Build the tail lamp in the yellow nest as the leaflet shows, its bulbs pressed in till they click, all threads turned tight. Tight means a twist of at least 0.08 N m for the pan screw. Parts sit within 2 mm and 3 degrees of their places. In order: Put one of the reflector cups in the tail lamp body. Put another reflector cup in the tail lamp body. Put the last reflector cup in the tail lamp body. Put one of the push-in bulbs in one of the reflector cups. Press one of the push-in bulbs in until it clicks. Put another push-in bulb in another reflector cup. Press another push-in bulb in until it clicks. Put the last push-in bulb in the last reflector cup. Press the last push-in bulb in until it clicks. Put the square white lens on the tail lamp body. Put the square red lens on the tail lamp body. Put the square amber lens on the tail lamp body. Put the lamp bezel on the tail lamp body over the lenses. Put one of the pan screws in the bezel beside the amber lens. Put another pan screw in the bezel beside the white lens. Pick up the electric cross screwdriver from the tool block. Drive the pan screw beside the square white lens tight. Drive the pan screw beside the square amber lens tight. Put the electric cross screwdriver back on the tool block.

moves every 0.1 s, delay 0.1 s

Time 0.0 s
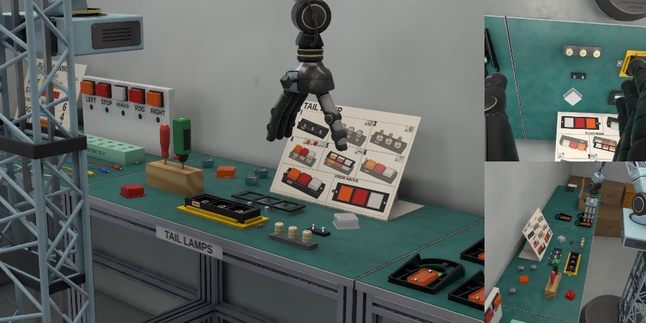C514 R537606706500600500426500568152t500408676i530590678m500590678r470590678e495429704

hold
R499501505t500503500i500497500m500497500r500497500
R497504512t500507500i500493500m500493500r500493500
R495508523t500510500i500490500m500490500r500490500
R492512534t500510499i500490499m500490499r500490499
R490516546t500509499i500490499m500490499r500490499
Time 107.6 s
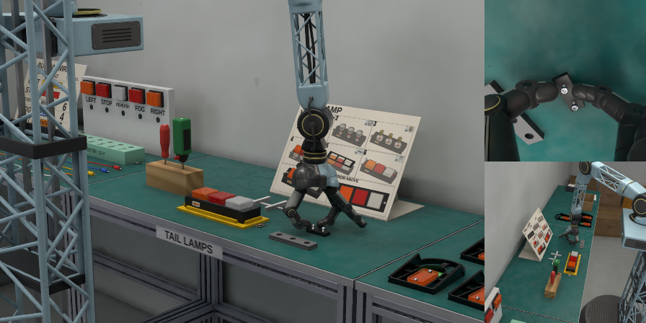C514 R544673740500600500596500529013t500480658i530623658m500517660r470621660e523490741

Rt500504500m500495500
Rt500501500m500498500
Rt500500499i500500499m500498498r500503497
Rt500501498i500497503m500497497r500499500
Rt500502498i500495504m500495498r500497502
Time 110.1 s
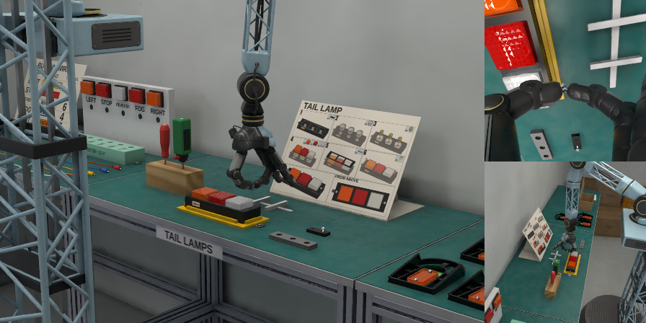C514 R502656779500600500581500558005t500484657i530610669m500512660r470613667e506471776

R443496524500490501500e480500532
R443498522500491500500e481505530
R447500520500493500500e482506529
R457506515500495501500
R468510511500496501500
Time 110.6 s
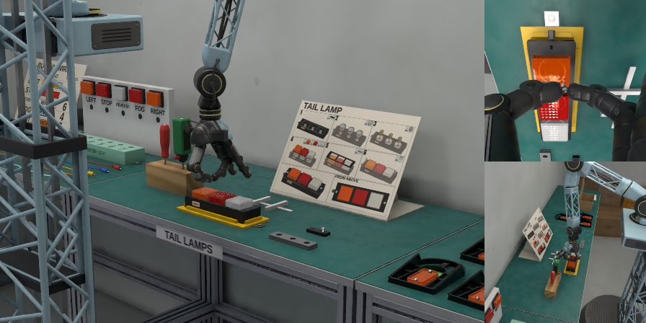C514 R473655791500600500571500571005t500484657i530610669m500512660r470613667e496472791

R482514506
R493514503
R499510500
hold
R500500500
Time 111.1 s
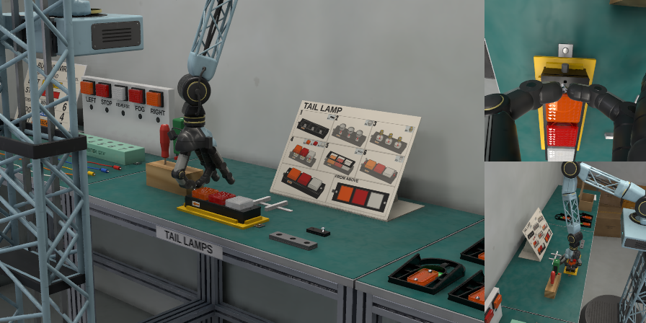C514 R465661794499600500568501573005t500484657i530610669m500512660r470613667e494479798

Rt500502500m500496497r500501499
R500500500500500499500
R501502500498500495500
R501504501497500492500
R500505502497500493500
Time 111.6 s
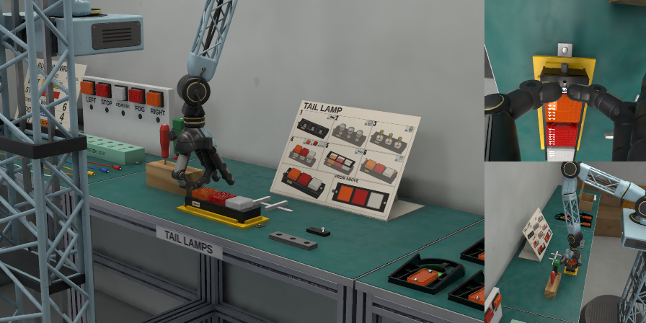C514 R465661794500600500568500573004t500484658i530610669m500512659r470610669e492480800

R500504501
R501503499
R501502500
R500502500
R500502500
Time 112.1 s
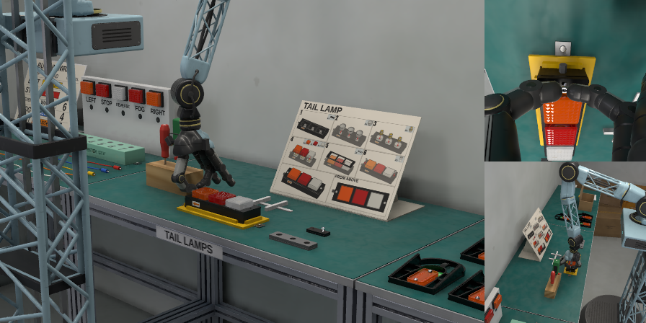C514 R465663795508600496568497573004t500484658i530610669m500512659r470610669e487482806

R501502499
R501502499
hold
hold
Rt500502499m500497500
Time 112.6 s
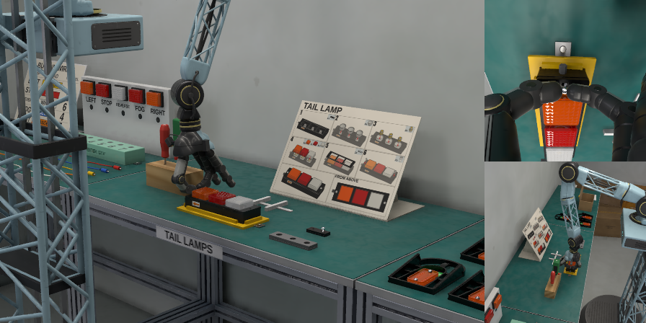C514 R465664794508600496568497573004t500484658i530610669m500512659r470610669e488483806

hold
R501498500
R501495500501500502500
R501493500502500505500
R501493499503499507500
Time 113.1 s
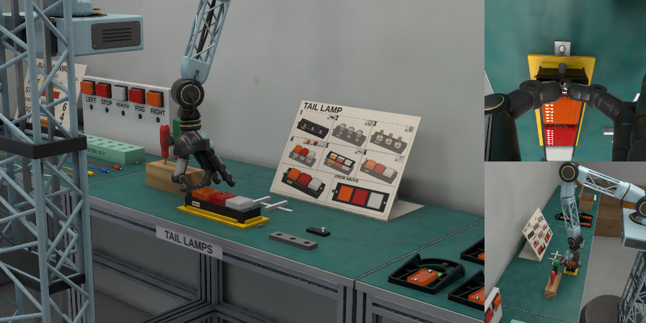C514 R465663795507600497568498573005t500484658i530610669m500512660r470610669e488482805

R501495499503499505500
R500498499501500503500
hold
hold
R498503500497500497500
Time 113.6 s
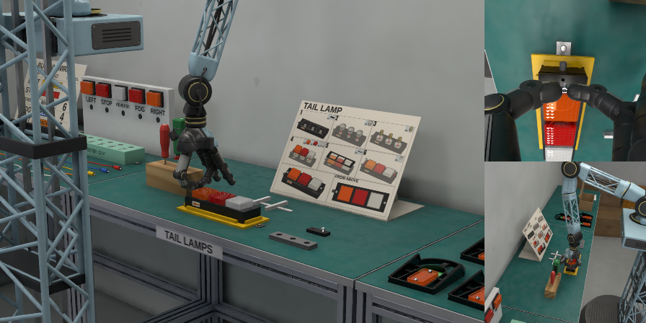C514 R466661794500600500568500574005t500484658i530610669m500512660r470610669e494479798

R497504500494500494500
R496505502495500494500
R498504501
hold
R501502499
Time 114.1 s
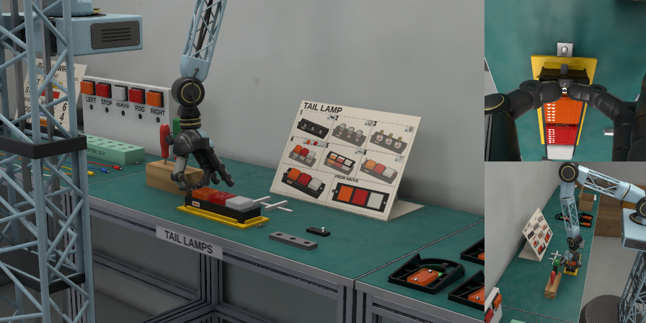C514 R465662794506600494568500573005t500484658i530610669m500512660r470610669e485481808

hold
R500502500
R501502499
R501502499
hold
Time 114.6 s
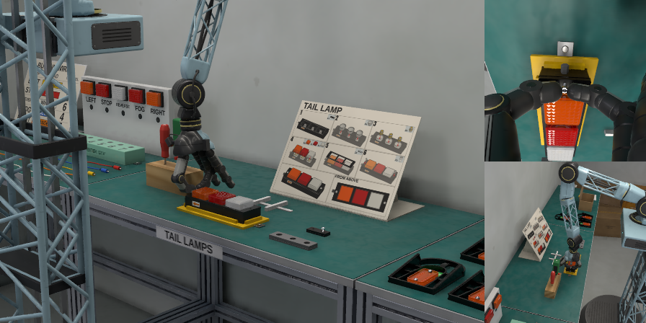C514 R465663794506600494568500573005t500484658i530610669m500512660r470610669e485482809

hold
R500501500
R500502500
Ri500504497m500497499r500505496
Ri500505496r500506496
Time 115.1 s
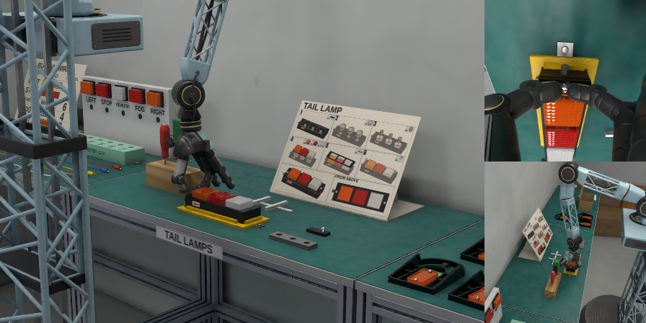C514 R465664794506600494568500573004t500484658i530610669m500512660r470610669e485483809

R500500500
Ri500505496r500506496
Rt500501499i500504497m500498499r500503498
Rt500501500i500502499m500499500r500499501
Rt500499500i500500501m500501500r500497503
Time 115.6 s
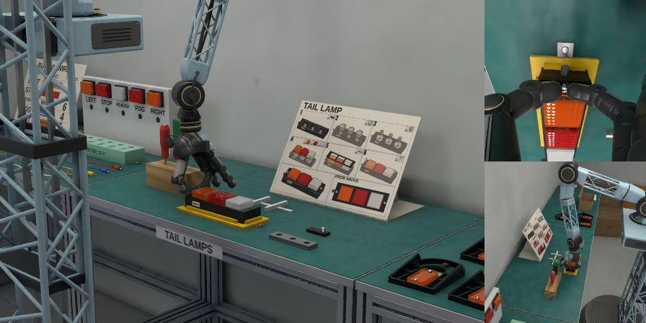C514 R465664794507600494568500573005t500484658i530611668m500512660r470615665e485483809

hold
Rt500499500m500501500
Rt500499500m500501500
Rt500496500m500503500
Rt500495500m500504500
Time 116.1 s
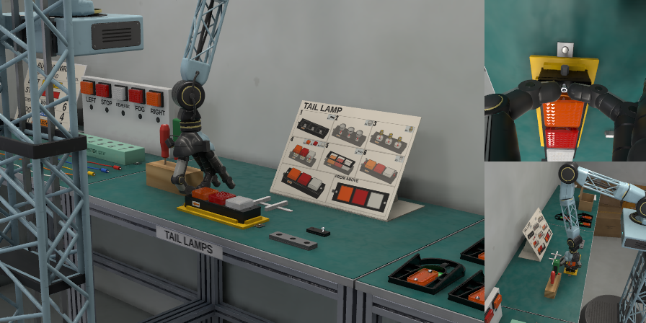C514 R465664794507600494568500573007t500483658i530611668m500513661r470611668e485483809

Rt500495500
Rt500496500
R500498500
R500492500
R502485499t500499500
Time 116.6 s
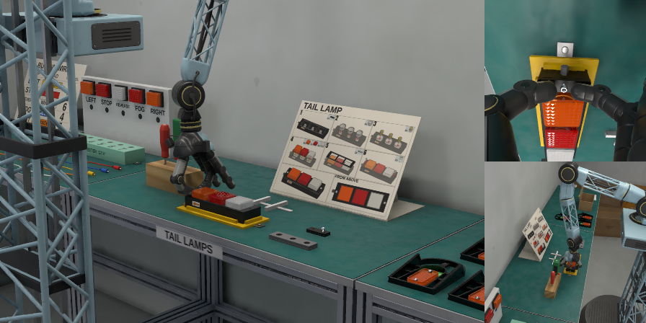C514 R465664794507600494568500573017t500477658i530611668m500517661r470611668e485483809

R509479496500498500500t500501500
R519478492500497501500t500503500i500507495m500501500r500507495
R534483486500495501500i500508494r500510492
R546490481500494501500i500510492r500510492
R555498478501492501500i500508493r500509493
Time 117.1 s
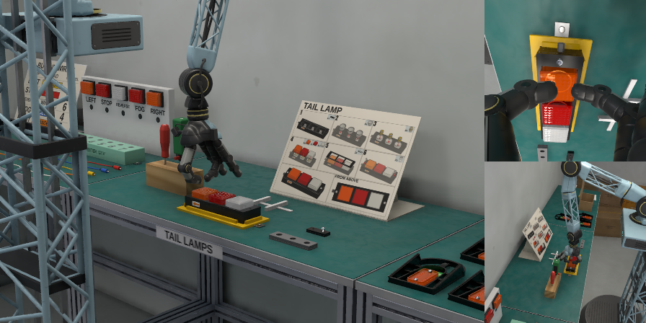C514 R472655791506600494565500576016t500479658i530615665m500518661r470615665e486472803

R558504476501492501500r500505496
R559507474501491501500i500504496r500504496
R557508472501490501500i500505496
R555508469501490501500
R553509465501490502500
